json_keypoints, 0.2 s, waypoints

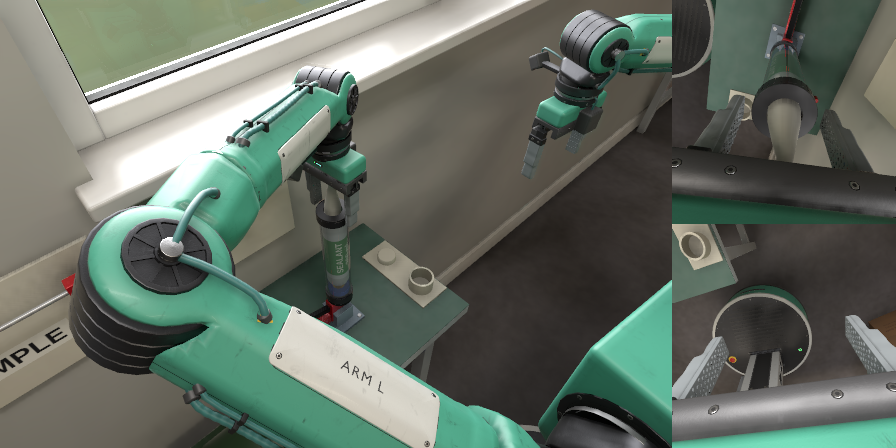R 431 -211 341, 0 1 -100, 0 -100 -1, 110. L 568 167 330, 0 0 -100, 98 22 0, 71. Base. Camera 98 443 844, 60 -36 -71, -55 -83 -5
{"right": {"points": [430.9, -211.7, 461.2, 431.1, -145.9, 341.6, 431.1, -275.9, 340.7]}, "left": {"points": [567.6, 167.8, 450.2, 612.8, 177.5, 330.4, 523.6, 157.4, 330.0]}, "base": [0.0, 0.0, 0.000]}

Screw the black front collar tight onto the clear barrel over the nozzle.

{"right": {"points": [431.1, -211.6, 461.1, 431.3, -145.8, 341.6, 431.3, -275.8, 340.7]}, "left": {"points": [567.7, 167.3, 449.4, 603.1, 174.6, 329.5, 533.3, 159.2, 329.2]}, "base": [0.1, 0.0, 0.000]}
